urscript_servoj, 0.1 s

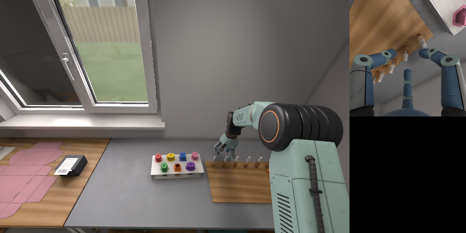R joints 6 40 85 1 49 -24, 569 -59 171, 1 0 -100, 95 30 1, 50, tips 0 -33 146, 29 17 147, -29 16 147. Torso joints 310. Base. Camera 57 213 799, 81 3 -58, 4 -100 0
servoj([0.1026, 0.6983, 1.4838, 0.0146, 0.8561, -0.4191])
rq_move(165)
set_thumb([0.000, -0.033, 0.146])
set_index([0.029, 0.017, 0.147])
set_middle([-0.029, 0.016, 0.147])
set_torso([0.310])
set_base([0.000, 0.000, 0.0000])

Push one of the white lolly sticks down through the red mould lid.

servoj([0.1865, 0.7321, 1.4284, 0.0181, 0.8687, -0.5396])
set_index([0.028, 0.017, 0.147])
set_base([0.000, 0.000, -0.0001])
